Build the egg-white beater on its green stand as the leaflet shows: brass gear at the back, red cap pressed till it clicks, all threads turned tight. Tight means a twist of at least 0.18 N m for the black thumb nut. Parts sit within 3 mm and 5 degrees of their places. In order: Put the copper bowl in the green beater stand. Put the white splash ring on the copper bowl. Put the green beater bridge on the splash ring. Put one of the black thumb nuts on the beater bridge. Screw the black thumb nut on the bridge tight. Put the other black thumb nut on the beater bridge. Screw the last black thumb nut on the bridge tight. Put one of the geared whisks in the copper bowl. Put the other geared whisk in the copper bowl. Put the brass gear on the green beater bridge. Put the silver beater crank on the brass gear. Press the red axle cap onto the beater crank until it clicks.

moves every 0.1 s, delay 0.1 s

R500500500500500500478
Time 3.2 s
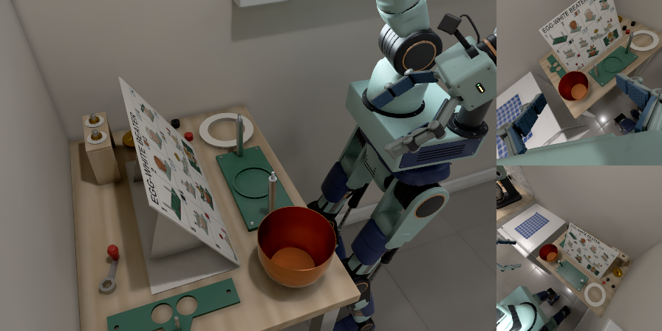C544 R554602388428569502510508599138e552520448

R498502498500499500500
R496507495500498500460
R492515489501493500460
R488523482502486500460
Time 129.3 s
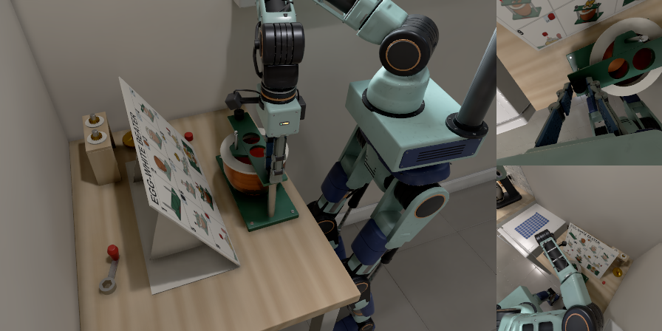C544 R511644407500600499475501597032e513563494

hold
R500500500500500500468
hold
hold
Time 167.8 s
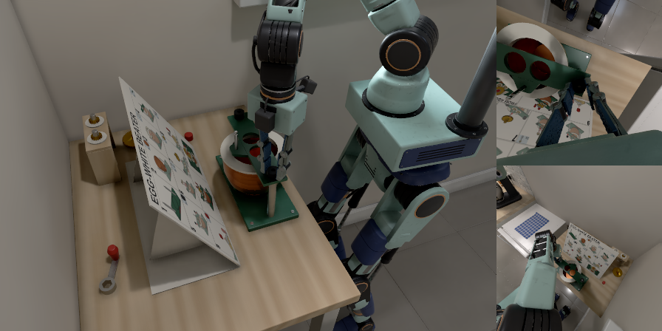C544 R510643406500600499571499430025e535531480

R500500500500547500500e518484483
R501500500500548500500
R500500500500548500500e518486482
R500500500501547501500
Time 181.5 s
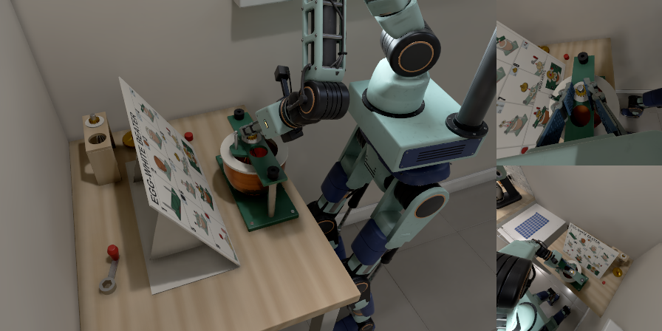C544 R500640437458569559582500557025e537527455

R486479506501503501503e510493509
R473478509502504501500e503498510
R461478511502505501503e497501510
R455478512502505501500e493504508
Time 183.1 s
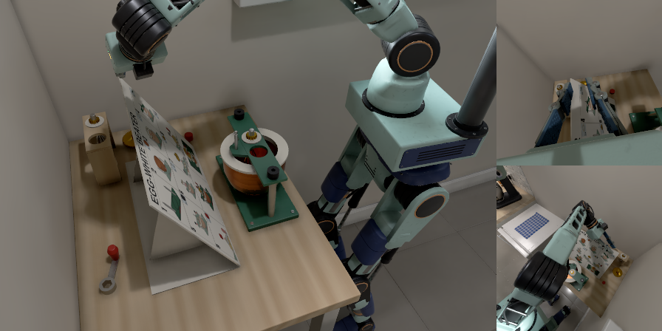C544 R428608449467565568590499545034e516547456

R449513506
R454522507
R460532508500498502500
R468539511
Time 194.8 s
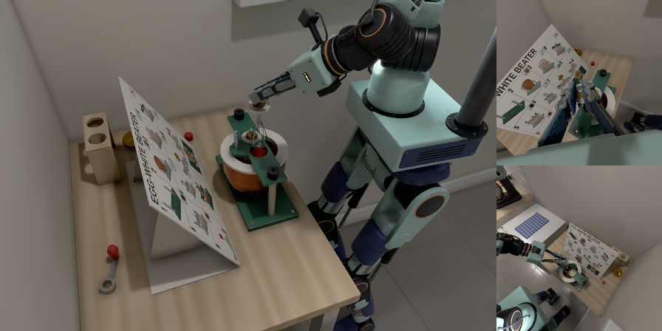C544 R504610426435564541554501584013e584512458

hold
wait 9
R500502500
R501504500
R500500500
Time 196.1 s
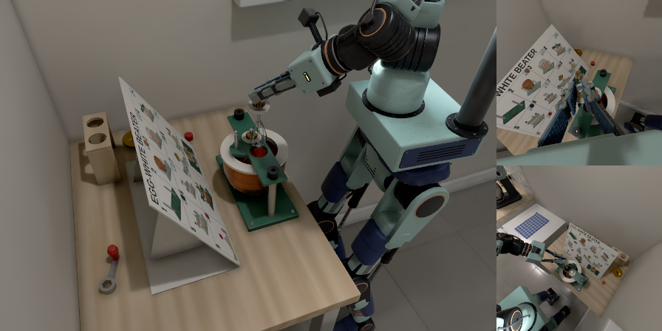C544 R504610426436564541554501584013e584512458

hold
hold
hold
hold
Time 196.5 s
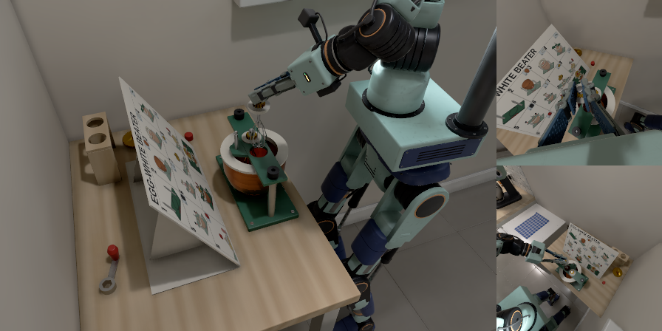C544 R504610426436564541554501584013e584512458

hold
R500499500
hold
R500499500
R500499500
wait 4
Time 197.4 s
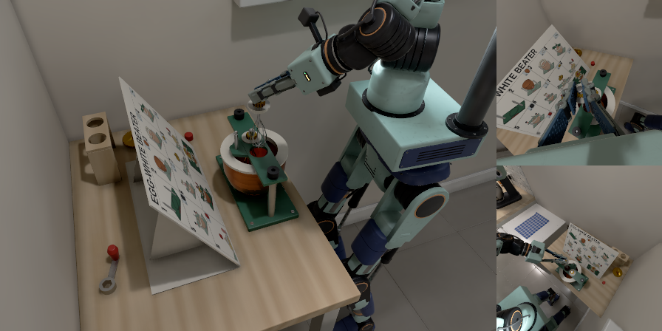C544 R504610426436564541554501584013e584512458

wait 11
Re495500503
hold
hold
Re495500502
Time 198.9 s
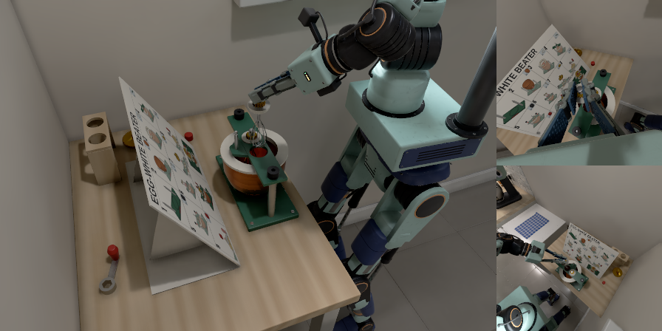C544 R504610426435564541554501584013e583512459

R500500500
Re494501503
hold
Re493501504
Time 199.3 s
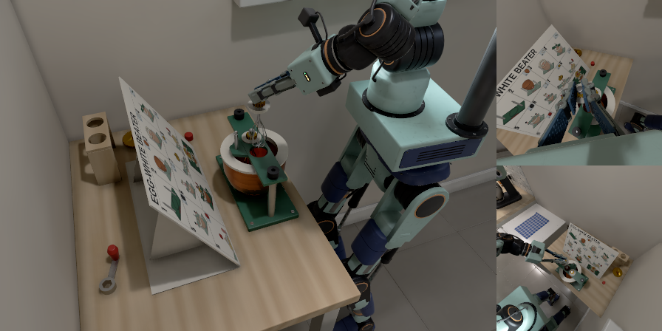C544 R504610426435564541554501584013e581512460

R500500501
Re491501504
Re488501506
Re485502507
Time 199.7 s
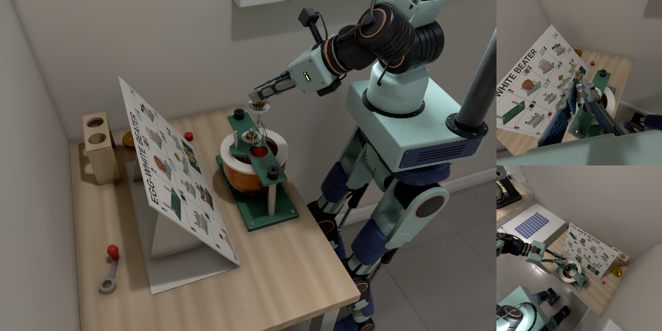C544 R504610426435564541554501584013e577512462

Re482503508
R500500500e478504510
Re473506512
Re468509513
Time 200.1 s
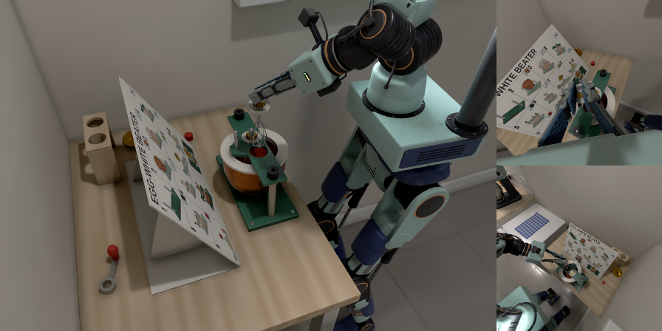C544 R504610426435564541554501584013e567514467

Re463512514
Re468512511
hold
hold
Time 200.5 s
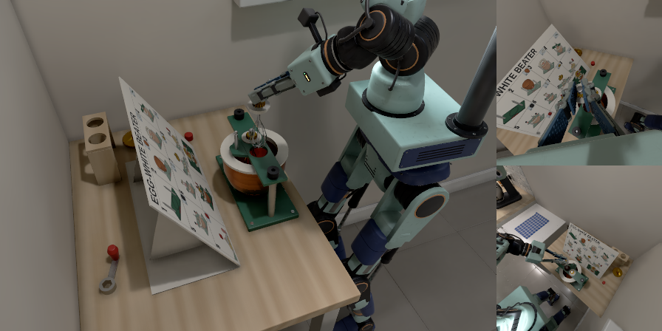C544 R504610426436565541554501584013e555518472

R501500499
hold
hold
R500501500
R500504501
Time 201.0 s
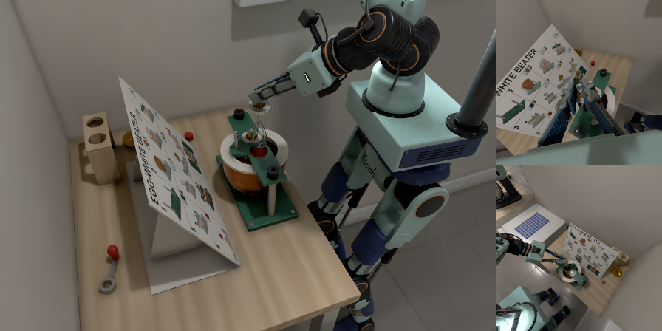C544 R504610426435564541554501584013e555518471

R501507501
R501510500
R501513500e496501491
R500516500
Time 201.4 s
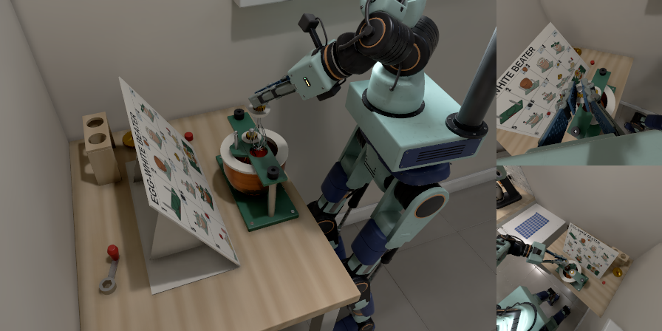C544 R504613426435564541555501584013e555518468

R500523500500499499500
R501531500e479508482
R501536499e467515481
R500537499e464519481
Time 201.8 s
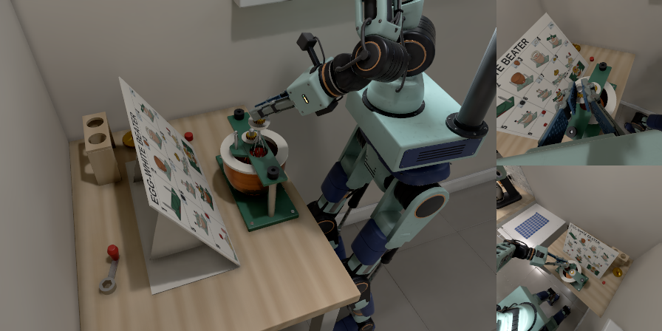C544 R504624426435564541554500584013e546521461

R500535500e462523484
R500529500e461528491
R501522501e468525496
R500514501e481516496
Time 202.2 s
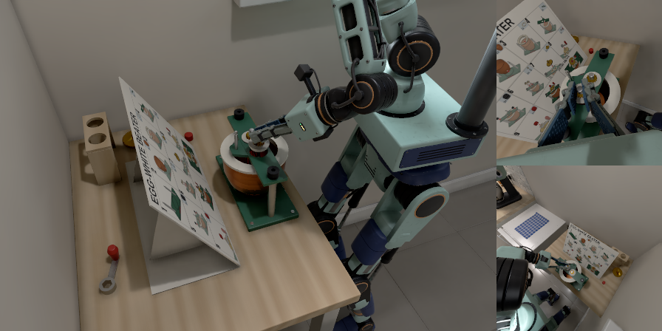C544 R504639426436564541554500584013e530532456

R501507500e490509498
R501504500
R500501500
hold
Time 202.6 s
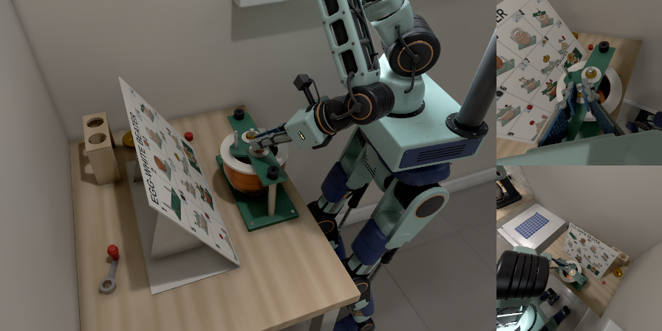C544 R504642426435564541554501584013e528534455

hold
R500501500500501500512
hold
hold
hold
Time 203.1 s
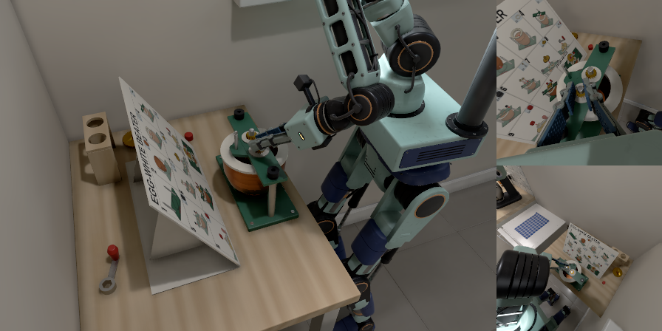C544 R504642426435564541555501584024e527535455

hold
hold
R500497500
R500492500
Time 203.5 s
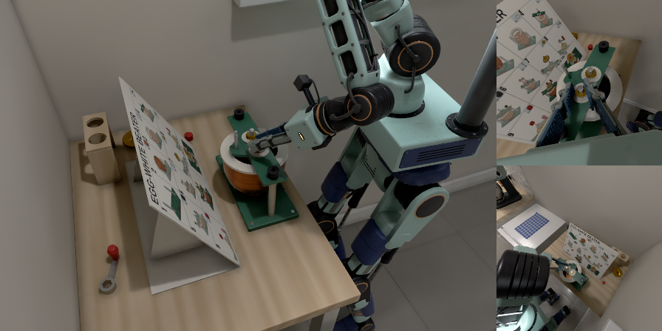C544 R504641426436564541555501584025e528534455

R500484500
R500477500
R500474500
R499476500
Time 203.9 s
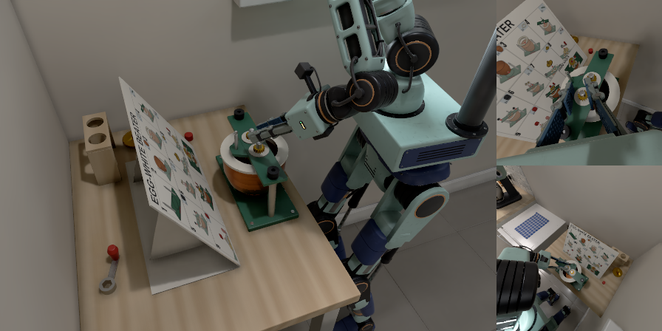C544 R505633426436565541555501584025e535528460

R499482500501500500500
R500488500
hold
R500499500500500500500
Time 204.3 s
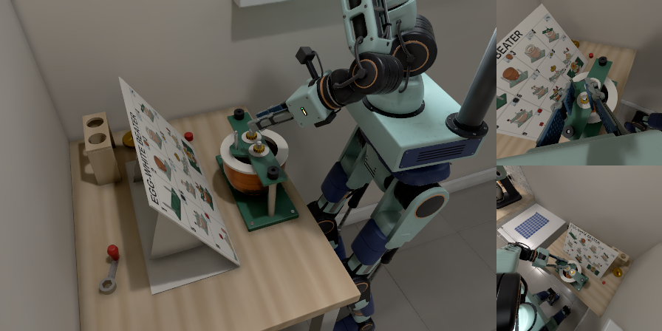C544 R505627426436564542555500584025e540525463

R500500500
hold
hold
B500503504
B501508510
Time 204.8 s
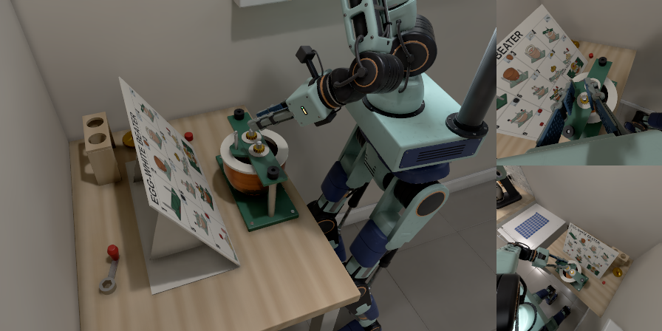C544 R505627426436565541554500584025e540525463

R500500499 B501513517
B501518524
B501523531
B501528536
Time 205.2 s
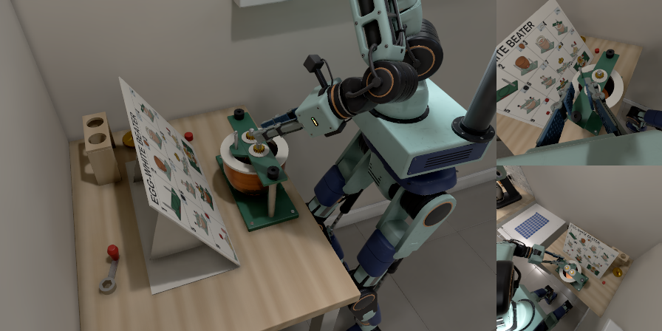C544 R509627412433564537548500588025e541525452

B502532541
B502533543
B501535546
B501536548
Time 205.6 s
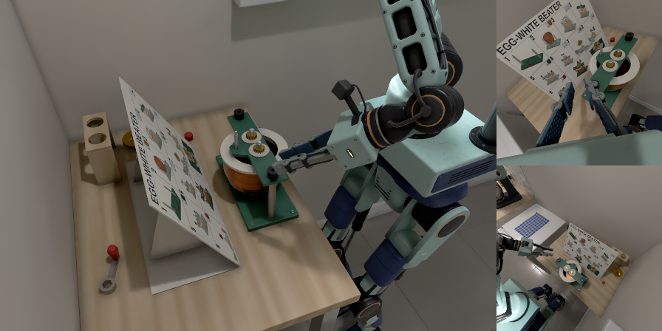C544 R519627388429564528537500593025e546525431

B501536548
B501536547
B501534544
B502532542
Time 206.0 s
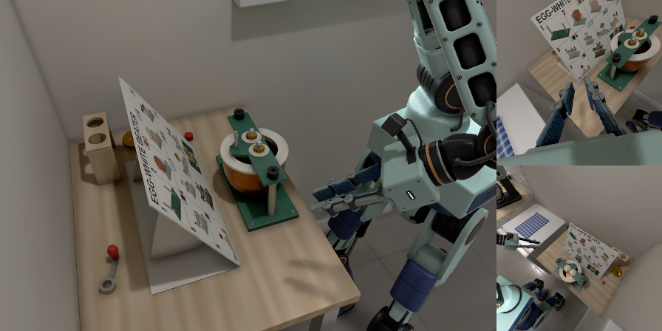C544 R534627363426564518523500597025e555525410

B502528537
B501524532
B501520526
B501515520
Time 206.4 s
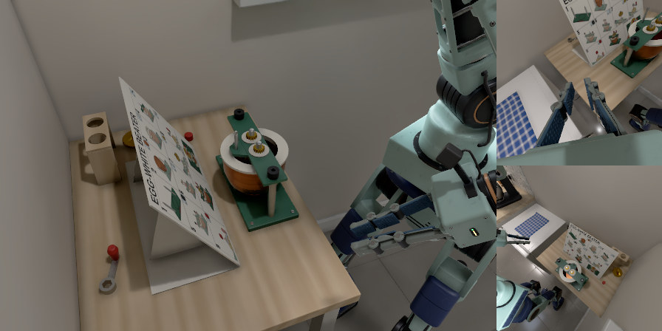C544 R547627346424564510513500599025e563525395

B501509513
B500504505
hold
hold
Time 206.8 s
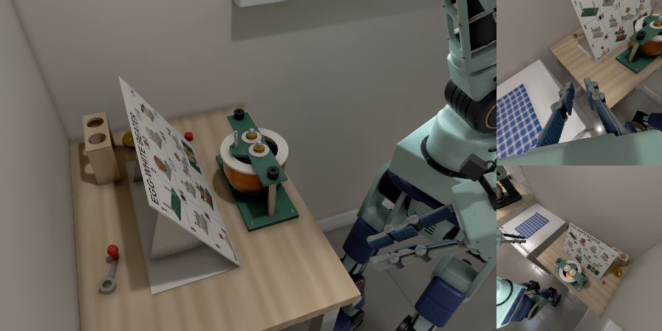C544 R550627343424564508511500599025e565525392

hold
hold
hold
R495498501
R489497502
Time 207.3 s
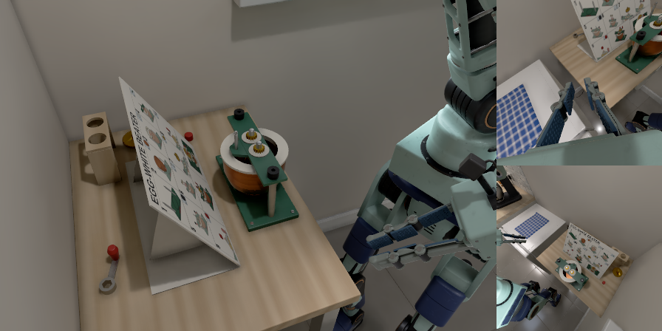C544 R550627343424564508511500599025e565525393

R481495505
R475493507
R471492509
R467492511501501500500
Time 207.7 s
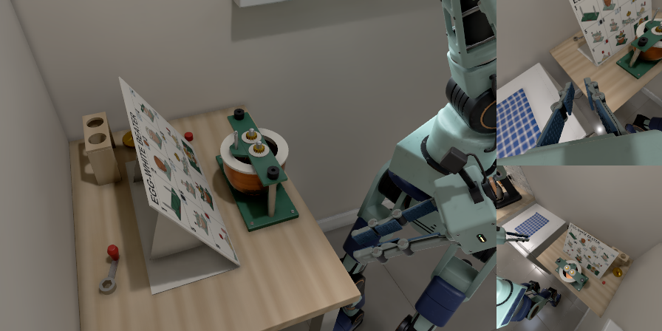C544 R541624345424565508511500599025e564524402

R464492513
R464492515501501501504e496501528
R465492519501501501500e496503529
R466493520501501500505e498503529
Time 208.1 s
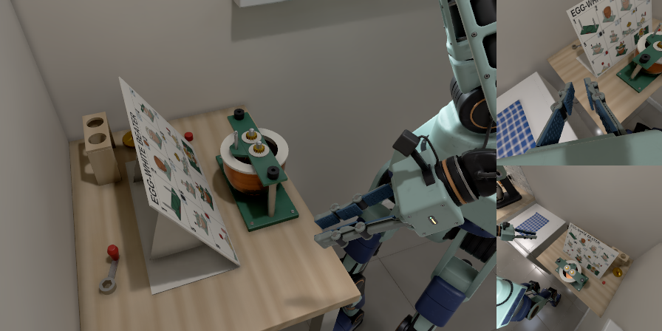C544 R525621351424564511513498599028e562524415

R467494522501502500500e499503527
R468495524501502501500e500504525
R468497526502502501500e501504525
R470497527e502505524
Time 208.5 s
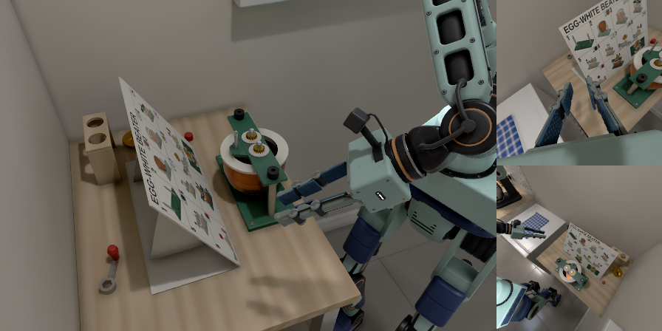C544 R511618362425564514515496599031e562526427

R471498528501502500500e502505525
R473499530501502500505e503505523
R474501532502502501500e504505523
R477503533502501501507e505506522
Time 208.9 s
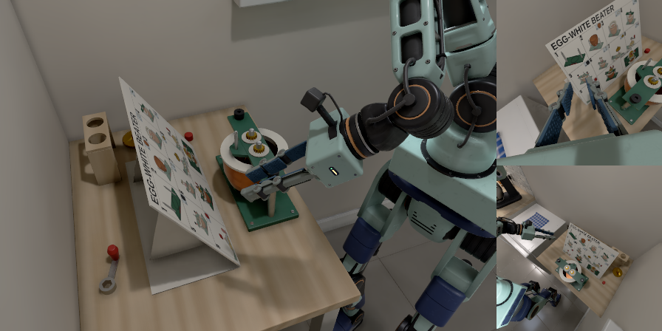C544 R498618374426564517518494598034e563528438

R478504535502501500500e506506523
R480505535501501500500e506506523
R480505536501502501500e507507523
R482506536e509507522
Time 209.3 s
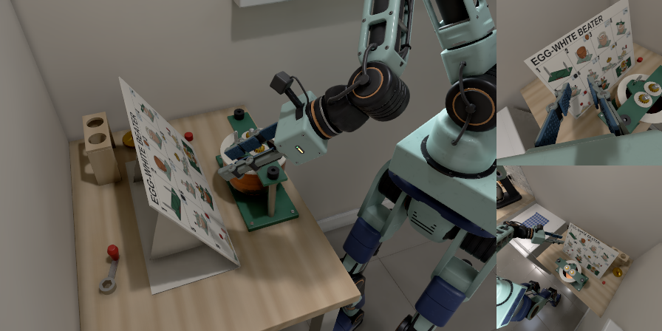C544 R489620390426564520520492598038e566531448

R483507537501501500500e510507523
R485507538501501500504e510507523
R486507537e511508522
R487507537500500500506e512509522
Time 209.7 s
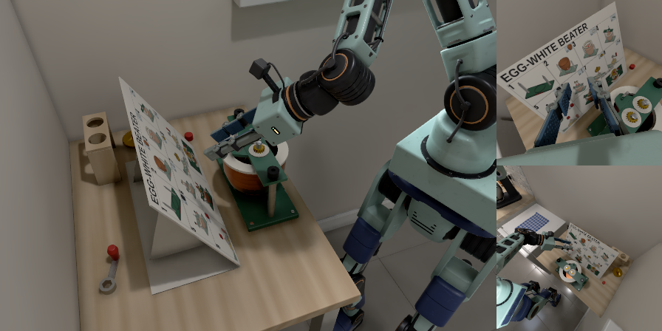C544 R481623406426564522521491597040e571535458

R487508538e513510522
R487508538e513510521
R487508538e513511520
R487508538
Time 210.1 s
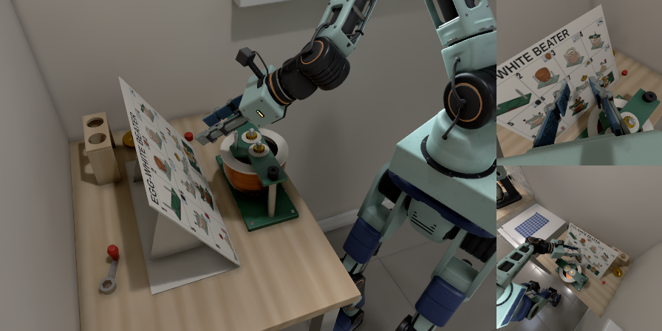C544 R476626423426564522521491597044e577539467

R488509538499499501500
R487509538
R487510537499499500500
R487510536499499500500
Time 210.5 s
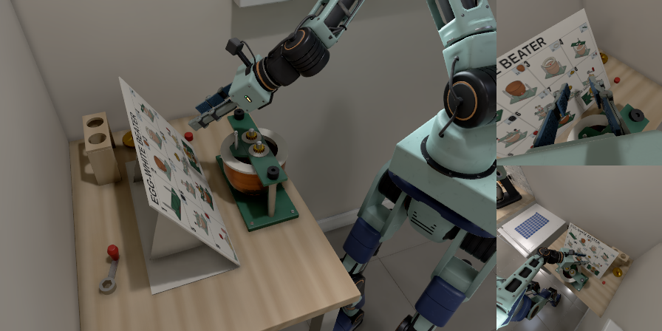C544 R470630440426564521520492598044e582544475

R486510537499498501500
R486510537499498501500e508517517
R485510537499497501500
R484511535499496501500
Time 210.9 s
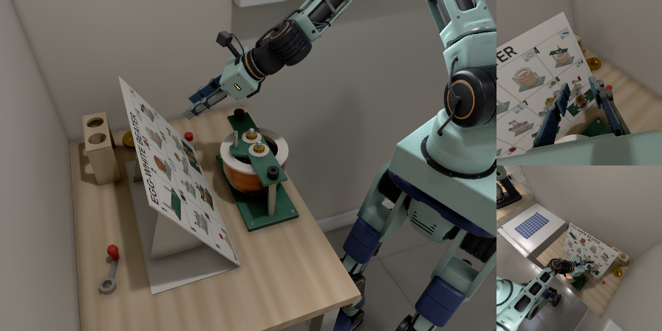C544 R464635456425564518517493598044e585551482

R482511534499494501500
R481512533498493501500
R479513531498492501500
R477515528499492502500
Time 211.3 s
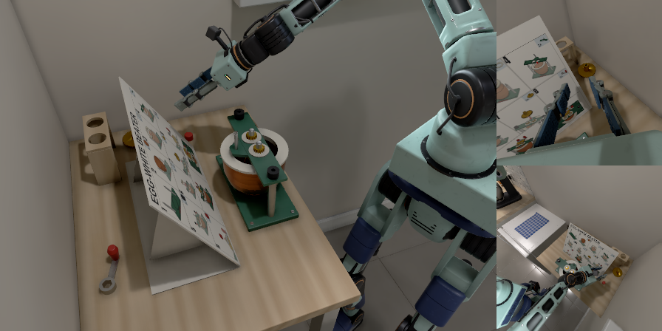C544 R456640471423563509508496600044e584555484

R474517524499492502500
R472519521498493501500
R469519517499493501500
R467519513499493502500
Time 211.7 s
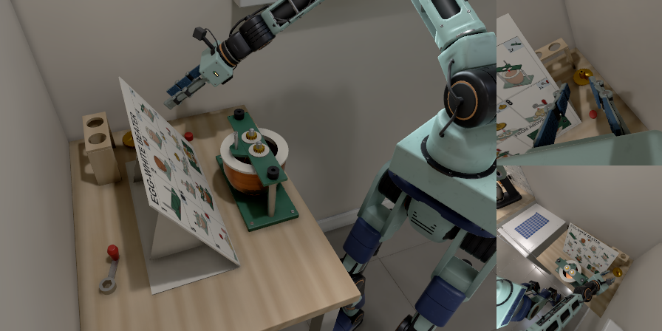C544 R445647481421562498496498600044e570556479

R466520508499493502500e457516483
R466522502499494501500e465528492
R467522497500496500500e473533498
R469521495500498500500e478534500
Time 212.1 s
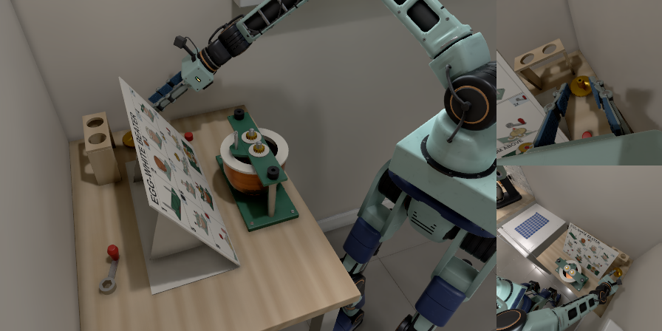C544 R430656484421560489485499599044e554566474

R472519494500499501500e481531499
R477517493e484526497
R482512494500500501500e488520497
R487508495e492514497
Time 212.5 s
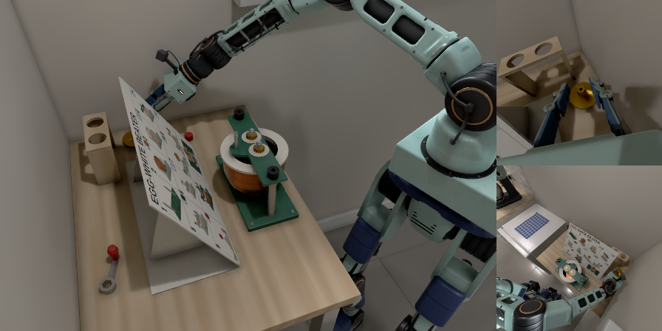C544 R419664481421560487483499599044e547577472

R494504497e496507499
Re499502500
hold
hold
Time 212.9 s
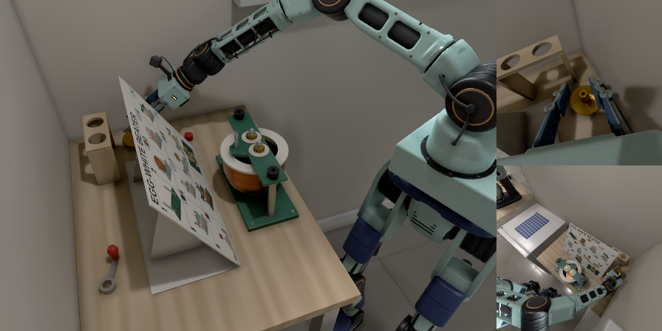C544 R417666480421559487483499599044e546579472

hold
hold
R499500500500498499500
R499499500500497498500
R499499501500495498500
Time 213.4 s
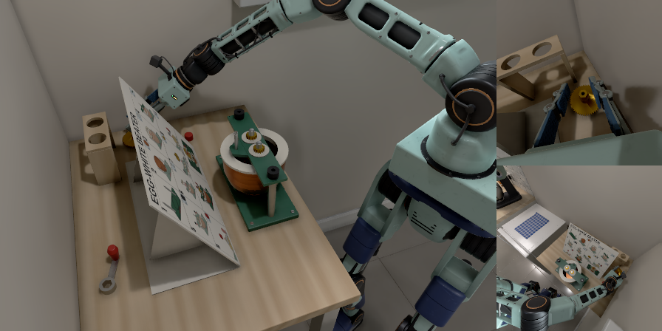C544 R417666481421560486481499598044e545579471

R500499502501493497500
R500500502501493497500
R500500500501495498500
hold
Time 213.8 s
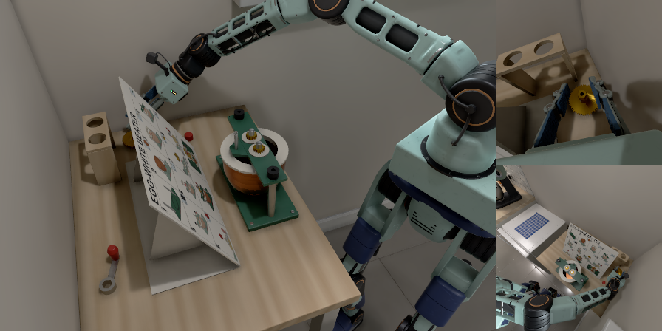C544 R417665481426563479473499596044e544582471

hold
R500504501
R500509501
R500515500
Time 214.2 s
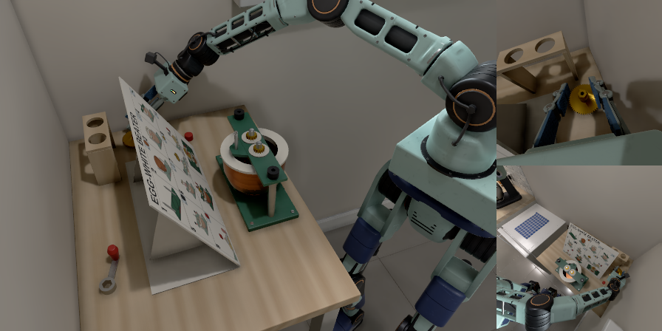C544 R417667481426564479472499596044e543584471

R500517500
R501518500
R500515500
R500511500
